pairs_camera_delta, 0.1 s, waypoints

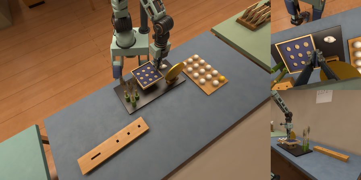R 133 -143 813, 4 49 87, 85 -47 23, 4. Base. Camera 772, -8 -47 -88

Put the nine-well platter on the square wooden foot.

position x=+0 y=+1 z=+1 rotation rx=+0.3 ry=+0.4 rz=-0.2 grip=-4 | base forward=+0 left=+0 turn_left=+0.0
